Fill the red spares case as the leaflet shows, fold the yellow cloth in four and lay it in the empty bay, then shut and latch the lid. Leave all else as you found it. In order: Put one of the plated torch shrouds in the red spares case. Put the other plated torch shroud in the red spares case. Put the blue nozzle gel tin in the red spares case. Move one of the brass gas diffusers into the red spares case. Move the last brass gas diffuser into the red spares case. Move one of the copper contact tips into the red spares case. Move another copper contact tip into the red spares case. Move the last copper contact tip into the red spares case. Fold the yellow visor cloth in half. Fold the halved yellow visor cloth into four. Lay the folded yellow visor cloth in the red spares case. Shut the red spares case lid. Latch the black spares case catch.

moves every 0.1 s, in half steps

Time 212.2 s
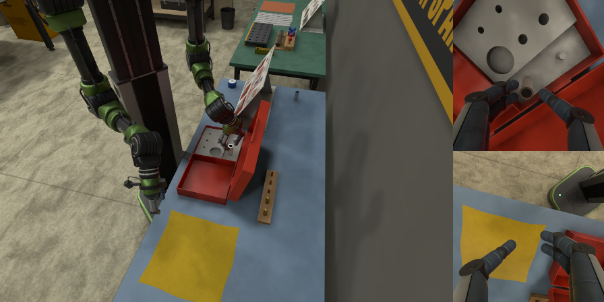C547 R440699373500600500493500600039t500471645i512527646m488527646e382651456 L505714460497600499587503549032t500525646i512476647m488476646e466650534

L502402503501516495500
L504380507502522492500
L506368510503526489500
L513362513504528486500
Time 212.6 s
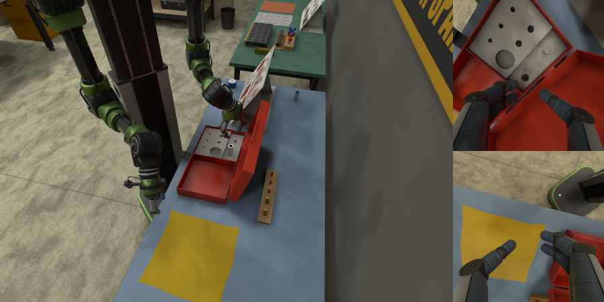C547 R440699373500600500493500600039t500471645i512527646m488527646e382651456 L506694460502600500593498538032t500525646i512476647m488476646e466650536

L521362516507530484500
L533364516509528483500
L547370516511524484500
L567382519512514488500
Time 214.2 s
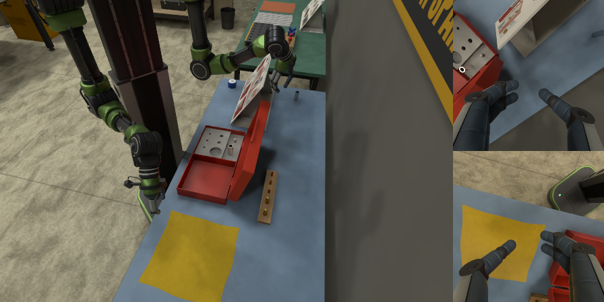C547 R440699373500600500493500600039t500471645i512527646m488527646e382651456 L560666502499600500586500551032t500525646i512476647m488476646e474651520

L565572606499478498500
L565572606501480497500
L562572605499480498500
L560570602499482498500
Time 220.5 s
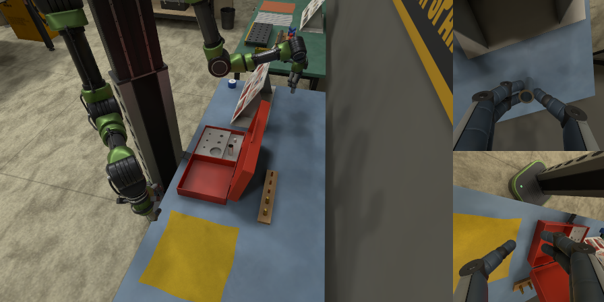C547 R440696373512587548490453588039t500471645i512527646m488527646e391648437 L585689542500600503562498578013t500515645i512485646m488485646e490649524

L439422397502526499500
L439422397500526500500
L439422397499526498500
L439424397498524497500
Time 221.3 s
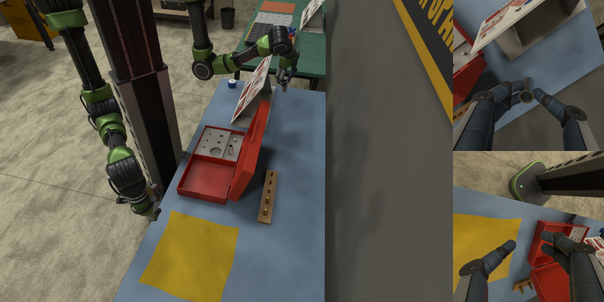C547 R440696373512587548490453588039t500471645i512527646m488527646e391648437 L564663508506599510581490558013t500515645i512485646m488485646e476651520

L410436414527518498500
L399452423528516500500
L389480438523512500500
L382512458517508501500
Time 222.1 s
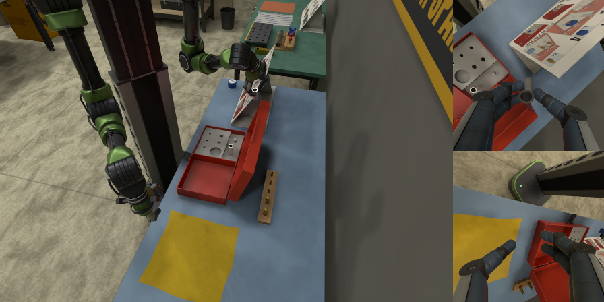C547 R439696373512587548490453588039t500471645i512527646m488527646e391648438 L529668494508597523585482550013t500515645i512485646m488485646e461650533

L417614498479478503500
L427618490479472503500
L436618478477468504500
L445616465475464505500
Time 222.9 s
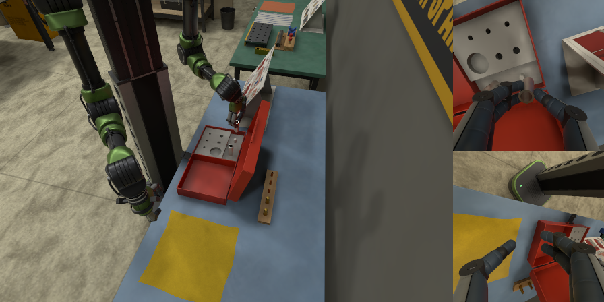C547 R440696373512587548490453588039t500471645i512527646m488527646e391648437 L510704483499600500560500580013t500515645i512485646m488485646e457648544

L489534474491482505500
hold
hold
L498500501
hold
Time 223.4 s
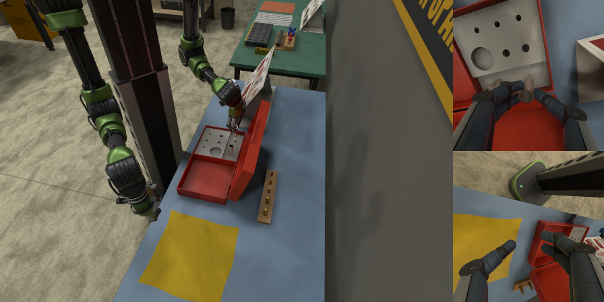C547 R440696373512587548490453588039t500471645i512527646m488527646e391648437 L509707480498600497555504583013t500515645i512485646m488485646e458648542

hold
L498512501
L498526501
L498532501
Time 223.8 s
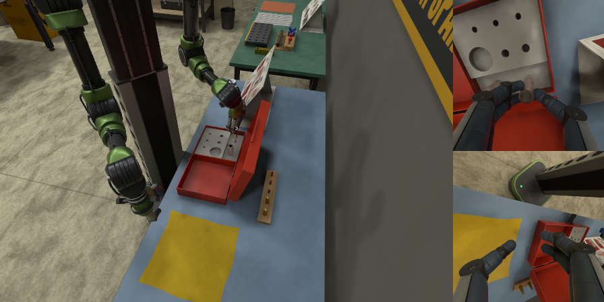C547 R440696373512587548490453588039t500471645i512527646m488527646e391648437 L509710480497600497555504583013t500515645i512485646m488485646e458649542

L498528501
L498522501
L498518501
L499512503
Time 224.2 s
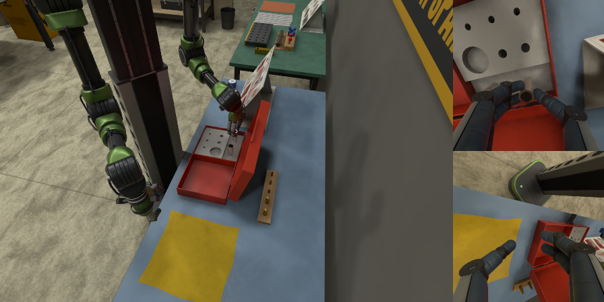C547 R440696373512587548490453588039t500471645i512527646m488527646e391648437 L509714480497600497555504583013t500515645i512485646m488485646e459649542

hold
hold
hold
R490500499498506501500t500504500i500496500m500496500 L498506501
R479500496498514504500t500505500i500495500m500495500 L498510501
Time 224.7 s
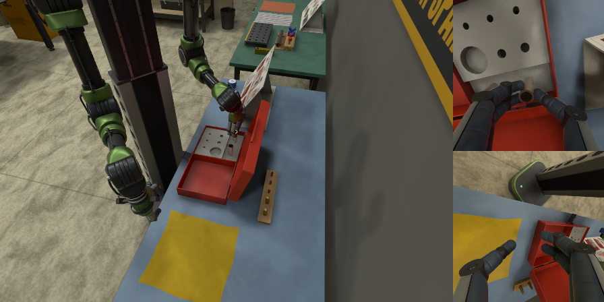C547 R439696373512587548490453588038t500472645i512527647m488527647e391648438 L509715480497600497555504583013t500515645i512485646m488485646e459649542

R462502490495524508500t500505500 L498514501
R447502485493534511500t500505500i500495500m500495500 L498514501t500492497i500508497m500508497
R438502481489540513500t500503499i500498499m500498499 L498510501t500497499i500503499m500503499
R432502480490544515500t500509497i500493498m500493498 L498504501t500501500i500499500m500499500
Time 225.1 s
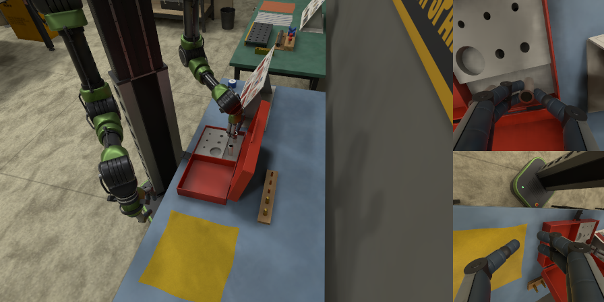C547 R432697370515589543508456589027t500478645i512521646m488521646e388649440 L509718480497600497555504583014t500515645i512485646m488485646e459649541

R430504481490546515500t500503500i500498500m500498500 L499488503t500502500i500498500m500498500
R429504479489546516500t500507498i500494499m500494499 L499474503t500503500i500496500m500496500
R430504481489546516500t500496501i500503501m500503501 L497464502499502498500t500504500i500496500m500496500
R432504480489546516500t500497501i500502501m500502501 L491460508501508497500t500504500i500496500m500496500
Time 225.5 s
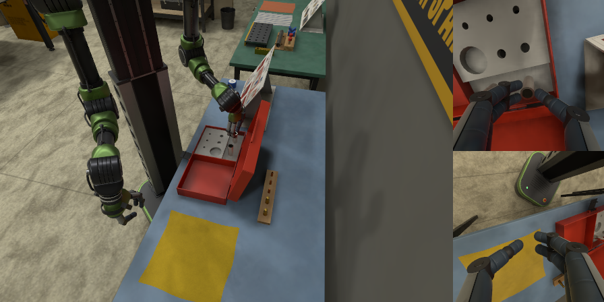C547 R420698366518593533536463586017t500483644i512517645m488517645e385650443 L509714480498600497555504583020t500519645i512481646m488481646e459649542

R432502480490546515500 L478458522501518497500t500512500i500489500m500489500
R432504480490546515500 L465454539503526498500t500519500i500481500m500481500
R430504481491546517500 L451454555503530498500t500519500i500482500m500482500
R430504481490546518500 L447458564503532498500i500487500
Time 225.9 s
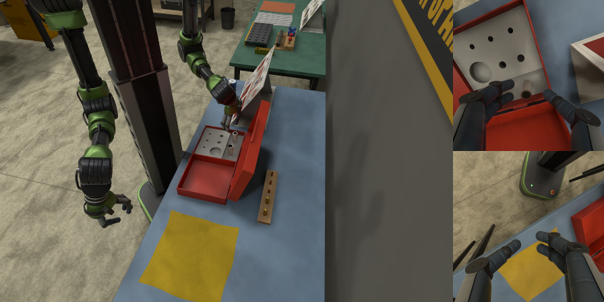C547 R409699362517596523561472574024t500479645i512520647m488520647e384650445 L504707485499600499565502576052t500535645i512466647m488466647e456646550

R430504481489546516500 L453470558503526498500
R432504480489546516500 L465480544502520499500
R432504480489546516500 L480490526
R433504477490546518500
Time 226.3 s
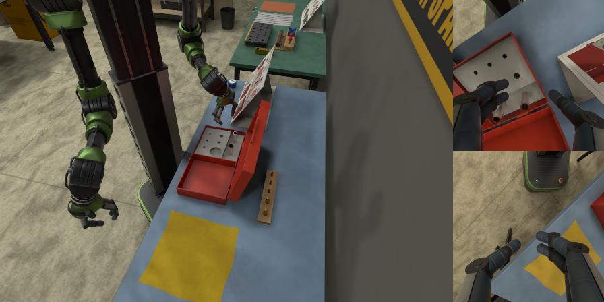C547 R397699359513598512581482556024t500479645i512520647m488520647e383650445 L498703493500600500575500567063t500541645i512460647m488461646e455641562

R433504477490546518500
R433504477490546515500
R435504480490544515500
R439504483490540515500
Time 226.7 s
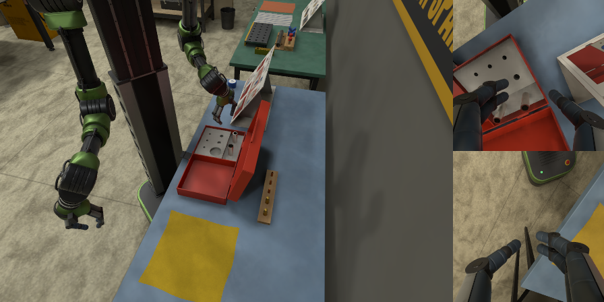C547 R386700354506600504594493533024t500479645i512520647m488520647e383650442 L498703493500600500575500566064t500541645i512460647m488461646e455641563

R452502486493532511500
R464500491493524509500
R481500495
R490500499499506503500
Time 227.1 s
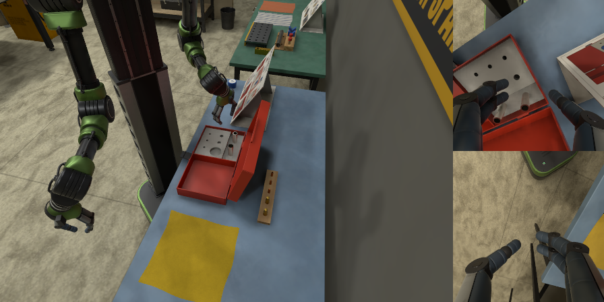C547 R379701352501600500598499518024t500479645i512520647m488520647e382649441 L498703493500600500575500566064t500541645i512460647m488461646e455641563

hold
hold
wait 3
R502498503
hold
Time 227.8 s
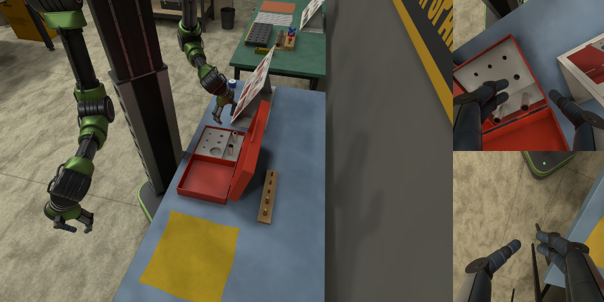C547 R379701352501600500598499518024t500479645i512520647m488520647e382649440 L498703493500600500575500566064t500541645i512460647m488461646e455641563

hold
hold
hold
B501500506
B501500517
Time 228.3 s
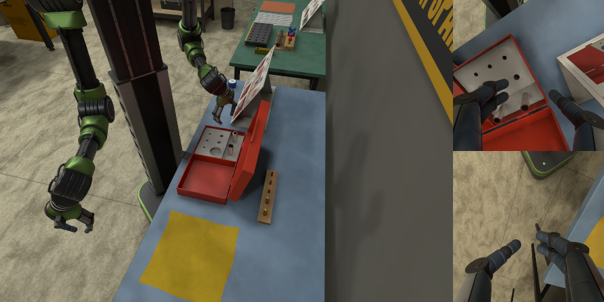C547 R380701352501600500598499518024t500479645i512520647m488520647e383649440 L498703494500600500574500567064t500541645i512460647m488461646e455641563

B502500530
B503500541
B505499551
B506499560
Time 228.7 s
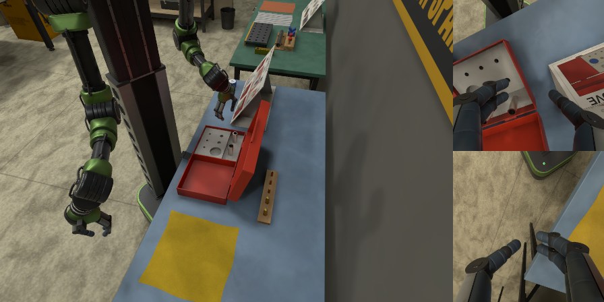C547 R398701348501600500596499529024t500479645i512520647m488520647e391649436 L499703502500600500566500575064t500541645i512460647m488460646e449641566

B506499568
B506500574
B507500578
B507500580
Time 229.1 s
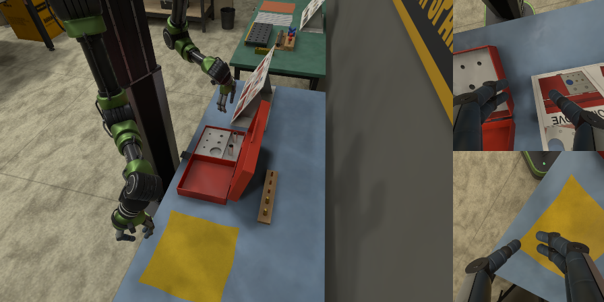C547 R433701346500600500587499548024t500479645i512520647m488520647e408649431 L500703518500600500549500587064t500541645i512460647m488460646e437641570

B507499580
B506499578
B506499574
B506500567
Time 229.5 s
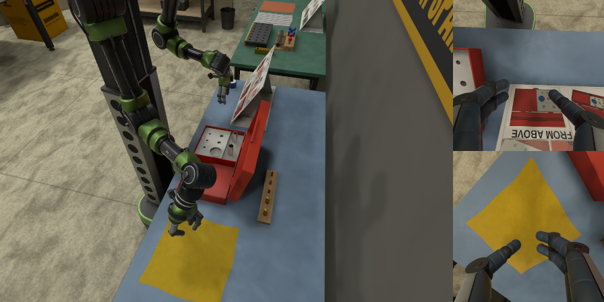C547 R471701352500600500574500567024t500479645i512520647m488520647e427649429 L497703535500600500528500596064t500541645i512460647m488460646e423641571

B506500560
B504500551
B503499540
B502499528
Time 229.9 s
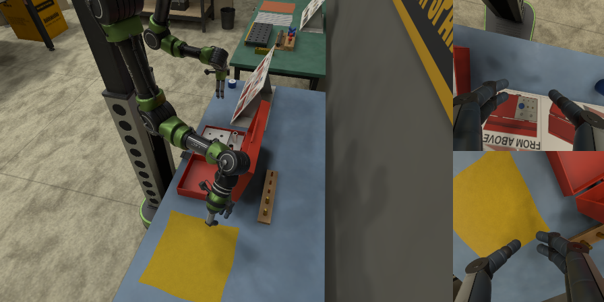C547 R495701362500600500563500578024t500479645i512520647m488520647e440649431 L492703546500600500513500599064t500541645i512460647m488460646e414641571

B502500516
hold
hold
hold
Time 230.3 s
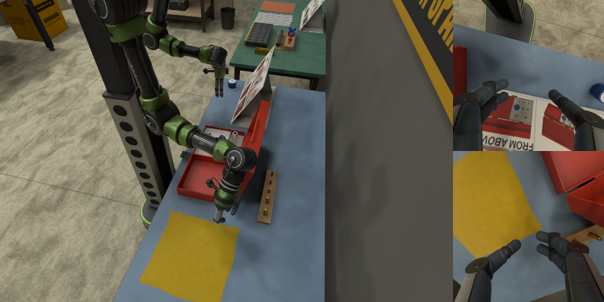C547 R499701364500600500561500579024t500479645i512520647m488520647e442649431 L491703548500600500510500599064t500541645i512460647m488460646e413641570

hold
L505504517
L515508538500496500500
L527516567500494500500
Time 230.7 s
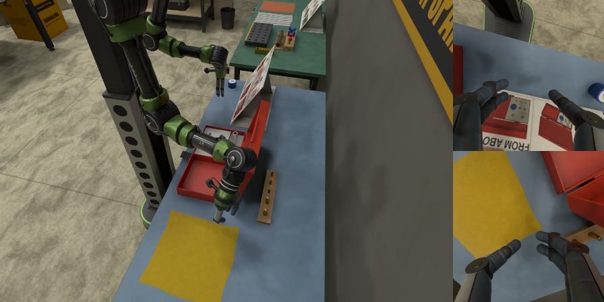C547 R499701364500600500561499579024t500479645i512520647m488520647e442649431 L493704551500600500509500600064t500541645i512460647m488460646e412641568

L539520590498492502500
L545526607499492506500
L549528620500492510500
L545528628502498509500
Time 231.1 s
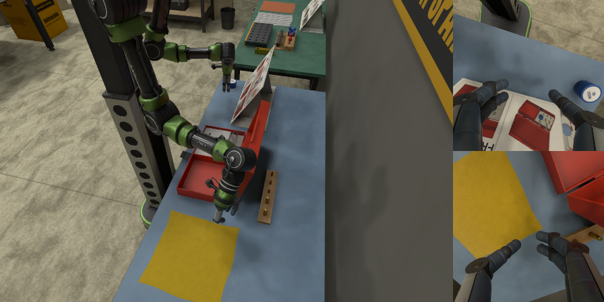C547 R499701363500600500561499579024t500479645i512520647m488520647e442649431 L501708569496600498505502600064t500541645i512460647m488460646e415644551

L538528634505504503500
L527532636505510497500
L521536635504514493500
L516540628502514492500
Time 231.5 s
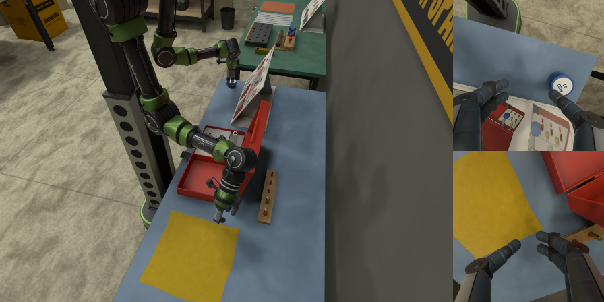C547 R499701364500600500561499579024t500479645i512520647m488520647e442649431 L506714591496600499510502599064t500541645i512460647m488460646e426647541

L513542617502514492500
L509536594501510494500
L507528567501508494500
L502514537
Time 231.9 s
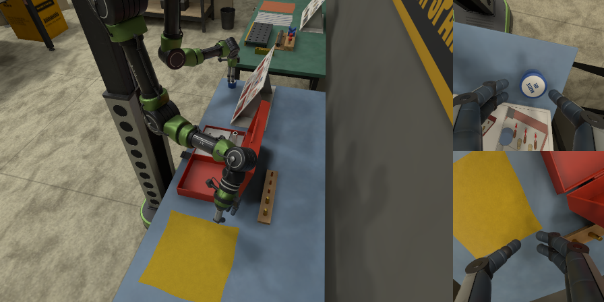C547 R499701364500600500561499579024t500479645i512520647m488520647e442649431 L508720606499600499516502599064t500541645i512460647m488460646e436649540

L498506518
hold
hold
hold
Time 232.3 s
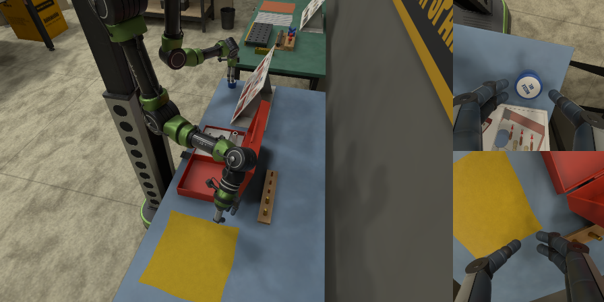C547 R499701364500600500561499579024t500479645i512520647m488520647e442649431 L508720607500600499517501599064t500541645i512460647m488460646e437650540

L500500500
hold
hold
L500500500
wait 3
L498516502
